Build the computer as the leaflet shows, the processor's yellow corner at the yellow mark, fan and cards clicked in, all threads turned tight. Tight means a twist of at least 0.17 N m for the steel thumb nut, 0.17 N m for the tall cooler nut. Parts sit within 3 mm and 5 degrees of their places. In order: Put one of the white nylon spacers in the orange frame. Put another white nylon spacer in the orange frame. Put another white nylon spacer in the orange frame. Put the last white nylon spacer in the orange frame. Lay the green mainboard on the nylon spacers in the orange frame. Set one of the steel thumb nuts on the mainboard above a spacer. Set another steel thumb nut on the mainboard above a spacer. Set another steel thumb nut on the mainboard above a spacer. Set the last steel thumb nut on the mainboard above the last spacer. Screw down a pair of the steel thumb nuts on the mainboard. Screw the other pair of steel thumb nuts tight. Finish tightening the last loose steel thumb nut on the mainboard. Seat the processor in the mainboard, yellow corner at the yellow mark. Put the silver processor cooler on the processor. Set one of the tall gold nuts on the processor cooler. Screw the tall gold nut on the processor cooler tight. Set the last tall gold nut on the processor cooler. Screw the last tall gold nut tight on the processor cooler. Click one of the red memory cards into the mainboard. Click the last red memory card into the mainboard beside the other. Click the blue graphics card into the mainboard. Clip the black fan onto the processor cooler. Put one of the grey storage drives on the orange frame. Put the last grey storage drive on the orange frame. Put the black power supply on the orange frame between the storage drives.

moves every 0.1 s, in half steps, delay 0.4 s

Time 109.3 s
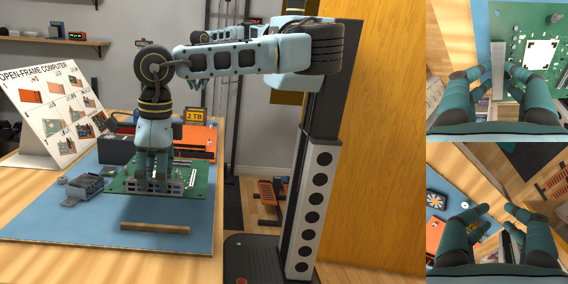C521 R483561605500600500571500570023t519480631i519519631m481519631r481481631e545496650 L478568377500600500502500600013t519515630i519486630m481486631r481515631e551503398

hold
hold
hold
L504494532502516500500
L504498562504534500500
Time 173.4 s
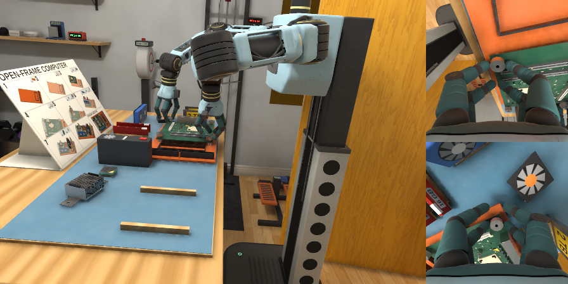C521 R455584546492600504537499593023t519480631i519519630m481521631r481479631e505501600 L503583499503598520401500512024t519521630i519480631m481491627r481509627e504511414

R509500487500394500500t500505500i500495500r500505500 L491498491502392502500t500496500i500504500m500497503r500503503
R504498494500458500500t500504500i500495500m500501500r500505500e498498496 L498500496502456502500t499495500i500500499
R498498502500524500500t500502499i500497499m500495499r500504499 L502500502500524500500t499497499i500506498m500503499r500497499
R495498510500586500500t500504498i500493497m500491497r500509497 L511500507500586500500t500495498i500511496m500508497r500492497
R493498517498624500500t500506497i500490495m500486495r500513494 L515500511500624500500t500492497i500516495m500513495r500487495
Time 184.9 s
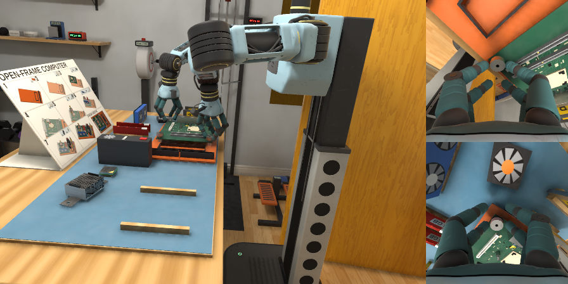C521 R457584548495600507582500557027t519478631i519522631m481522631r481478631e505501600 L505583498513598515424500565026t518521631i519479631m481483629r481517629e501506417

R496498478500352500500 L482498499502352502500e506516496
R500500478500346500500 L484500497502348500500
R506500478500346500500e498500498 L485498493502346500500
R509500481500356500500t500505500i500495500m500495500r500505500 L487498491502356500500t500494499i500504500m500505500r500495500
R511498485500374500500 L489498489502374502500
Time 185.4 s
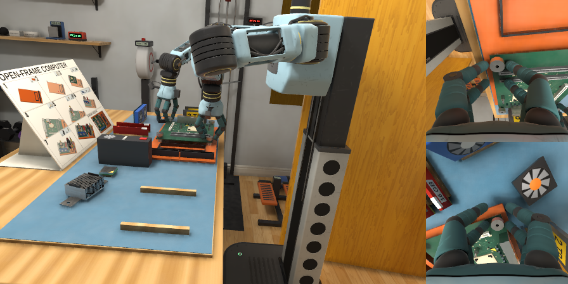C521 R455584546492600503527500596027t519478631i519522631m481522631r481478631e505501600 L502584499500598520400500501027t518522631i519479631m481479631r481521631e503508415

R507498491498424500500t500505500m500495500r500505500 L495500492t500494500m500505500r500495500
R502498500498490500500t500504500i500495500m500494500r500505500 L502500500500490502500t500501500i500504500m500504500r500496500
R499498508500558500500t500502499i500497499m500495498r500505498 L508500505500556500500t500498499i500504499m500503499r500497499
R495498514500608500500t500505498i500493497m500491496r500510496 L513500511500608500500t500494497i500508497m500507497r500493497
R495500518500636500500t500507497i500490496m500487495r500514495 L517500511500636500500t500490496i500512495m500511495r500489495
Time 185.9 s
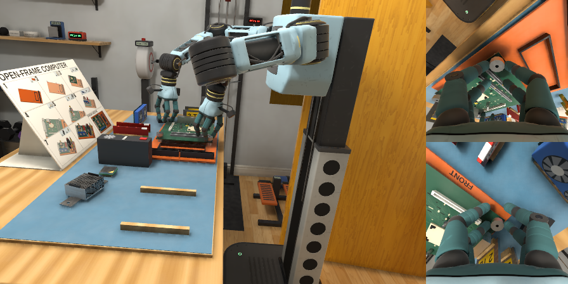C521 R456584542493600496438499578021t519482631i519519631m481520631r481481631e505502600 L499583497484598512440500420021t518518631i519481631m481482631r481518631e503514416

R497498520500650502500m500487495r500513495e496496496 L519498509500650500500i500511496
R504498522500654502500t500503499r500513495e496494494 L522498504500654500500t500491497i500512496
R508498522500654502500e496494494 L522498500500654500500m500503499r500497499
R511498519500644500500e496498494 L520498497500644500500
R513498515500626500500e496500494 L518498495500626500500
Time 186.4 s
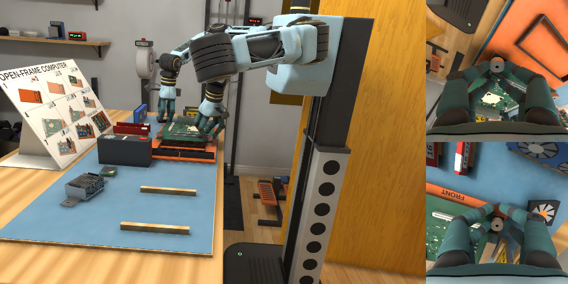C521 R455584544492600498479500598004t519490629i519509628m481518631r481483631e505502600 L500584498491598518411500454018t518517630i519483630m481491628r481509628e503512415

R511498509502576500500t500499500i500501500m500489496r500511496 L512498497502576500500t500496499i500506498m500501500r500499500
R504498502502510500500t500494501i500507502m500495498r500505498 L504498500502510500500t500501500i500501500m500500499r500500499
R498498494502442500500t500489503i500513504m500502500r500498500 L496498502500442500500t500502500i500498500m500498500r500502500
R493498486500392500500t500489502i500514503m500504500r500496500 L490498505500392500500t500504500i500497500m500496500r500504500
R493498482500364500500i500510502m500505500r500496500 L486498503500364500500
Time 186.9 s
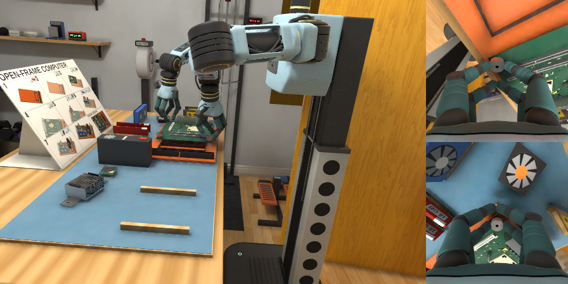C521 R456584548494600506572500570000t519491628i519506627m481517631r481483631e505501600 L504584498511598517414500551018t519517630i519483631m481493627r481507627e502507416

R496498478500350500500r500497500 L482500499500352502500i500499500m500498500r500502500e504516496
R500498478500346500500m500502500r500499500e500502500 L482500495500346502500
R506500478500346500500e498500500 L483500493500344502500t500499500m500493502r500507502
R509498481500356500500t500504500i500496500m500496500r500505500 L487498491502356500500t500496501i500504501m500496504r500503504
R511498483498374500500 L491498491502374502500i500504500
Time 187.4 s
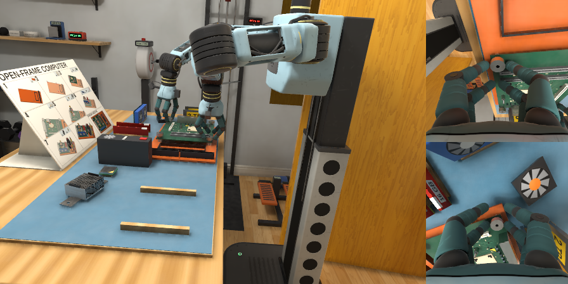C521 R455584546492600503527499596025t519479631i519520631m481521631r481479631e505501600 L502583499500598520400500501026t519522631i519480631m481490627r481510627e503508414

R507498489498424500500t500504500m500496500r500505500 Lt500496500i500505500m500500502r500500502
R502500498500492500500t500504500i500496500m500496500r500505500 L500500500500490500500t500498499i500503499m500499500
R497500508500558500500t500501500i500499500m500498500r500502499 L506500506500558500500t500495498i500507498m500505498r500496498
R495500514500608500500t500502499i500495498m500494498r500507497 L513500509500608500500t500492497i500511496m500509496r500491496
R495498518500636500500t500505498i500491496m500489496r500512495 L517498509500636500500t500491497i500513495m500511496r500489495
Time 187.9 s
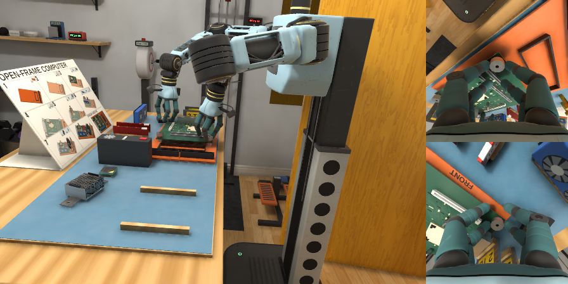C521 R456584542493600495438499578021t519481631i519519631m481520631r481481631e505501600 L499583497483598512440500420022t519519631i519481631m481485630r481514630e502513416

R498498522500648500500t500506497i500489496m500487495r500514495e496496496 L519498507500650500500t500491497i500514495m500509497
R502498522500654502500i500492497e496494496 L520498505500654500500i500513495m500505498r500495498
R508498522500654502500t500502499i500496499e496494496 L522498500500654500500t500491497
R511498519500644502500t500500501i500501500m500490496r500512496e496498496 L520498497502644500500t500495499i500507498m500502499r500498499
R513498515500626500500t500495502i500507502m500495498r500505498e498500498 L518498495502626500500t499500500i500499500m500499500r500500499
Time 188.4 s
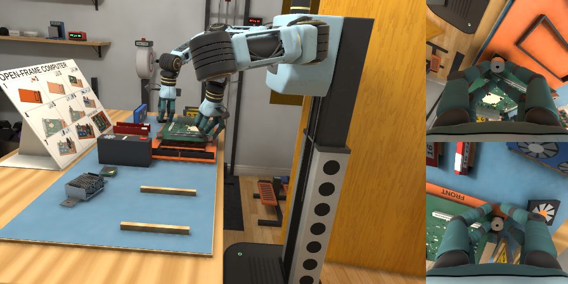C521 R455584543492600498468500595011t519485630i519513629m481518631r481483631e505502600 L500584498489598517416500445018t519518631i519483631m481492628r481507628e503511415

R511496511502592500500t500490503i500514504m500502500r500498500e498502498 L514498495500592500500t500502500i500498500m500498500r500502500
R508496505502554500500t500490502i500514504m500504501r500496500e498502498 L508498497500554500500t500504500i500496500m500496500r500504500
Rm500504500r500496500e498502498 Lm500496500
Rm500503500r500497500
R502500500r500499500 Lt500499500m500493502r500507502
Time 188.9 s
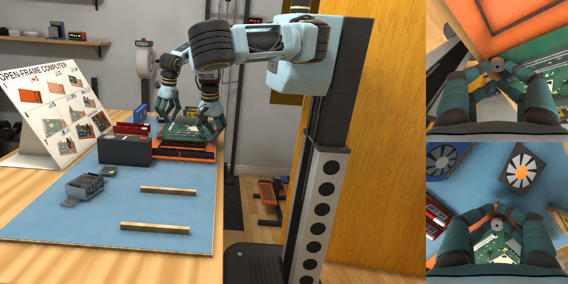C521 R456584548494600506572500570006t519487629i519509628m481518630r481482631e505501600 L504584498511598518414500551020t518519631i519482631m481493628r481507627e502506416

hold
R500500500500494500500i500501500 L502500500500494500500m500494502r500506502
R498500496498470500500 L500500502500470500500t500501500m500495501r500505501
R495502492498440500500 L496500502500438502500t500501500m500495501r500505501
R493502488498402500500m500499500 L490500505500402502500
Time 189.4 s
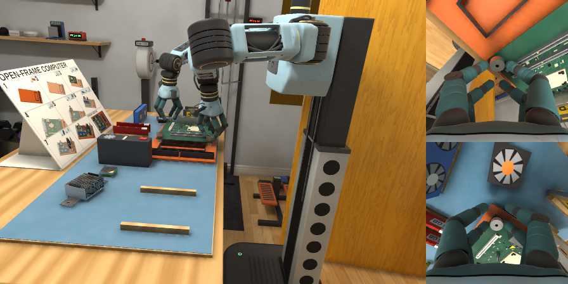C521 R457584548495600508582500557026t519479631i519521631m481522631r481478631e505501600 L505583498514598516424500565027t519522631i519479631m481488628r481511628e501505417

R493500484500374500500e500498500 L486498503500374502500m500497501r500503501
R495498480500356500500e498498498 L484498501500356500500r500502501
R498498478500348502500e498498500 L484498497502348500500
R502498478500346502500 L484500495502344500500
R507498479500348502500t500504500i500495500m500496500r500505500 L485500491502348502500t500495500i500505500m500505500r500496500
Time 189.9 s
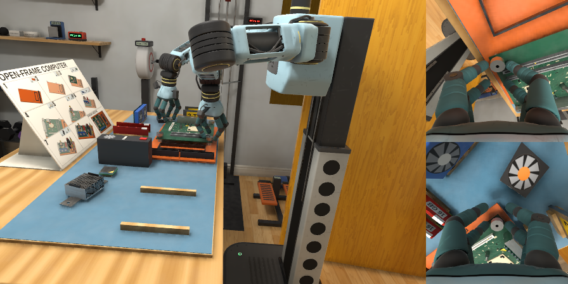C521 R455584547493600505555500583027t519479631i519522631m481522631r481478631e505502600 L504584499506598519405500532027t519522631i519479631m481480630r481520630e502506416

R511498481500364500500 L489500491502364502500
R511500487498394500500t500504500i500495500m500496500r500505500 L491498491502394502500t500495500i500505500m500505500r500495500e497524516
R506500496498458500500t500504500i500495500m500501500r500501500 L498498496500456500500t500501500i500500499m500504500r500496500e497506508
R500500504500524500500t500501500i500497499m500497499r500504499 L504500504500524500500t500497499i500505498m500503499r500497499
R495498510500586500500t500504498i500493497m500492497r500509497 L511500507500586500500t500494497i500510496m500507497r500493497
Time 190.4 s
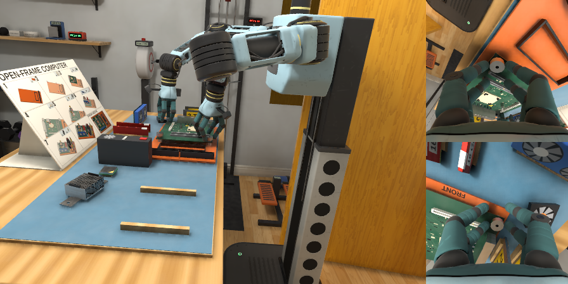C521 R455584543492600496453499588023t519480631i519520631m481520631r481480631e505501600 L499584498486598515427500432023t519520631i519480631m481481631r481520631e503511415

R493498517500624500500t500506497i500489495m500487496r500513495 L515500509500624500500t500490496i500514495m500511495r500489495
R495498520500644500500r500513495e496494496 L519498509500644500500i500513496r500491496
R500498522500652500500i500494498m500488496e496492494 L521498507500652500500
R506498522500654500500t500501500i500498499e496494494 L522498502500654500500r500498500
R509498521500652500500e496498494 L522498498500652500500m500502500
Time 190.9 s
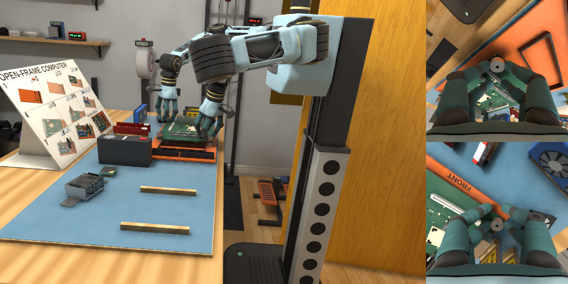C521 R455584542492600496450500587011t519486630i519513630m481518630r481482631e505502600 L499584498485598515429500429019t519518631i519482631m481488630r481513629e503513416

R511498517500636500500e496500494 L520498497500636500500
R511498513502606500500m500489496 L516498495500606500500t500493498i500509497
R506498506502542500500t500497501i500504502m500492498r500509497 L508498497500542500500t500498499i500503499m500501499r500500499
R500498498502476500500t500492502i500511504m500499500r500501499 L500498502500476500500t500501500i500499500m500499500r500501500
R495498490500414500500t500489502i500515504m500504500r500496500 L492498505500414500500t500503500i500497500m500497500r500503500
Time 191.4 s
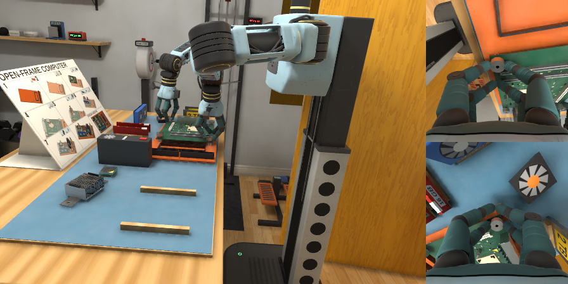C521 R455584547493600504553501585000t519490628i519505627m481517630r481482631e505501600 L503584499506598519404500529018t519518630i519483631m481493627r481507628e502507415

R493498484500376500500t500491502i500513503m500504500r500496500 L486498505500376502500i500497500m500496500r500503500
R494498478500356500500m500504500r500496500 L482498501502356502500t500502500i500497500e507514487
R498498476500348502500r500498500e500500500 L482500497502348502500
R504500478498346502500m500501500 L483500493502346500500t500499500m500493502r500506502
R509498479498348500500t500505500i500495500m500496500r500505500 L485498491502348500500t500496500i500504500m500496503r500503503
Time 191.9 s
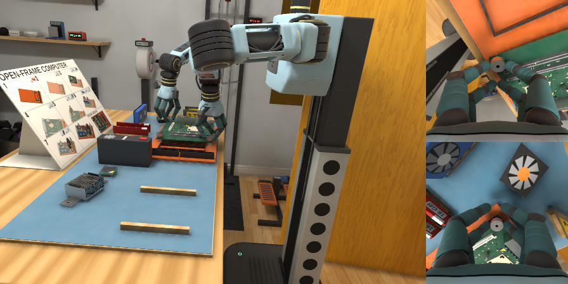C521 R455584547493600505555500583018t519481630i519516630m481519631r481480631e505501600 L504584499507598519405500532023t519521631i519481631m481492628r481509628e502506416

R509498483500366500500i500495500 L489498491502364500500
R509498487500394500500t500505500m500496500 L493498490500394502500t500496500i500505500m500500502r500500502
R506500494500458500500t500504500i500496500m500501500r500505500 L498500496500458502500t500499500i500502500m500499501r500501501
R500500502500524500500t500502499i500497499m500497499r500504499 L504500502500524502500t500496498i500507497m500504498r500496498
R495498510500586500500t500504498i500493497m500492497r500508497e496492496 L509500507500584500500t500493497i500511495m500509496r500491496
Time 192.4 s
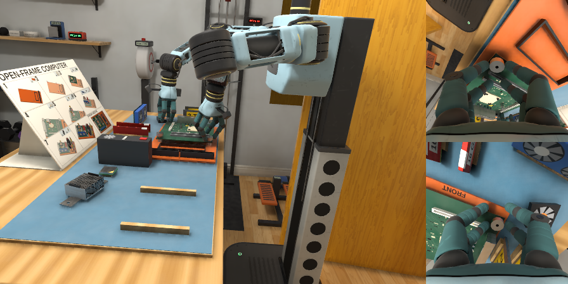C521 R455584543492600496453500588023t519480631i519519631m481521631r481479631e505502600 L499583498486598515427500432023t519520631i519480631m481486630r481514630e502510415

R493498517500624500500t500506497i500489495m500487495r500512495 L513500511500624500500i500512495m500510495r500490495
R495498520500644500500m500487496 L517498509500644500500t500492498i500513496m500508497r500492497
R500498522500652500500i500494498 L521498507500652500500i500512496e498462496
R506498524500654502500 L522498502500654500500
R509498521500652502500 L522498498500652500500t500495498i500509497m500502499r500498499
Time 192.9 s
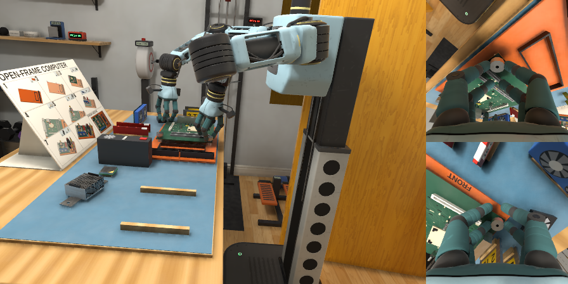C521 R455584542493600496450500587010t519486630i519512629m481519630r481483631e505502600 L499584498485598514429500429019t519518630i519483630m481490628r481509628e502512416

R511498517500634500500t500498501i500504501m500492497r500508497 L520498497500636500500t500498499i500503499m500501499r500499499
R513498513500610500500t500492502i500511503m500499499r500501499 L516498495500612500500t500501500i500499500m500499500r500501500
R509498507502572500500t500489502i500516504m500504500r500496500 L510498495500572500500t500503500i500496500m500497500r500503500
R506498504502538500500t500490502m500504501 Lm500497500r500503500
Rm500504501r500497500 L504498500500514500500
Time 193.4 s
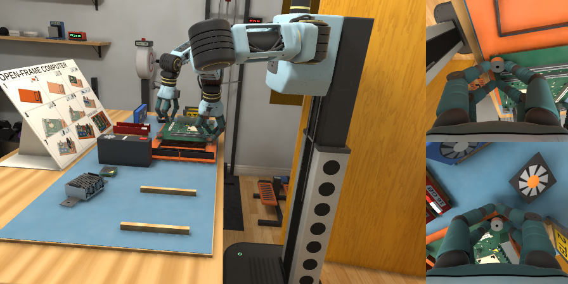C521 R455584547492600504553501585000t519490628i519505627m481517630r481482631e505501600 L503584498506598519404500528019t519518630i519483631m481493627r481506627e502506415

Rm500502501 L502500500
Rm500501500 L502500500m500495501r500506501
Lm500492502r500509502
R500500498500484500500 L500500500500482500500m500491503r500509503
R498500496500456500500 L496500504502454500500i500499500m500493502r500507502
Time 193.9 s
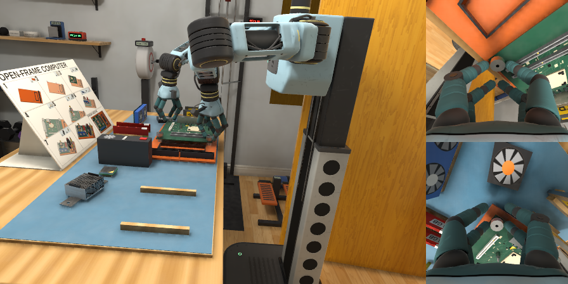C521 R457584548495600507582500557026t519478631i519521631m481522631r481478631e505501600 L505583498513598516424500565026t519521630i519479631m481490627r481510627e501504417

R495500490500418500500e498498500 L492500505502418500500t500500501m500495502r500505502
R493498486500384500500e498496498 L488500505500386500500e507508485
R493498480500362500500e500498498 L486500503500362498500m500498501e505510492
R496498478500352500500 L484500501500352500500
R500498478498348500500 L484500497500346500500
